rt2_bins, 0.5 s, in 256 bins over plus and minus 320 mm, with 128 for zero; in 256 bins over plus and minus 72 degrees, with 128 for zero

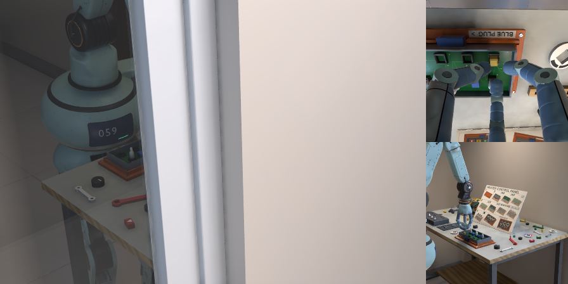R 264 73 72, -3 1 -100, 29 96 0, 20, tips 0 -18 146, 16 9 146, -16 9 147. Base. Camera 1956 -633 905, -80 41 -44, 47 88 -4

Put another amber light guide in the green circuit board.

0 147 173 137 128 127 124 212 128 127 128 128 128 128 128 128 128 128 128 128
